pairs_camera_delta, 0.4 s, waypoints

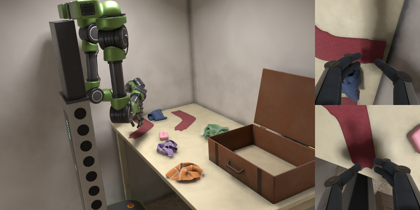R -138 128 2016, 14 93 33, 82 8 -57, 28, tips 0 -23 146, 12 22 146, -12 22 147. L -141 52 2301, 11 94 32, -46 -24 86, 31, tips 0 25 146, 12 -23 147, -12 -24 147. Base. Camera 815, -9 -95 -31

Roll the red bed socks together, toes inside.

R: position x=-10 y=+42 z=+15 rotation rx=-0.3 ry=-0.2 rz=+0.8 grip=-1 thumb thumb_x=+0 thumb_y=+0 thumb_z=+0 index index_x=+0 index_y=+0 index_z=+0 middle middle_x=+0 middle_y=+0 middle_z=-1 | L: position x=+0 y=+23 z=+17 rotation rx=-0.6 ry=-0.2 rz=+0.8 grip=+1 thumb thumb_x=+0 thumb_y=-1 thumb_z=+0 index index_x=+0 index_y=+0 index_z=+0 middle middle_x=+0 middle_y=+0 middle_z=+0 | base forward=+0 left=+0 turn_left=+0.0
